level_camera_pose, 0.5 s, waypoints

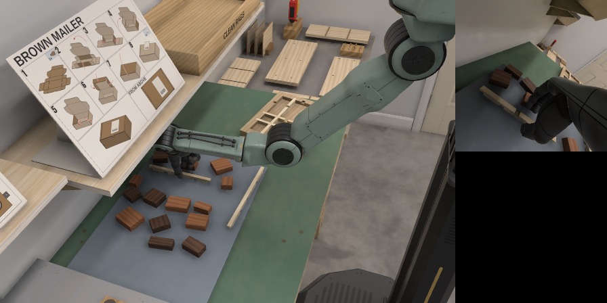R -181 1005 1132, 0 100 0, 35 0 94, 34, tips 19 29 149, 31 83 150, 8 83 150, -13 48 79. Base. Camera 1050, -2 64 77, 100 3 0
R455751533500600500535500594034t500500500i500500500m500500500r500500500 B500500500

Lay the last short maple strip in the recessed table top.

R455752534500600500535500594021t500506500i500493500m500495500
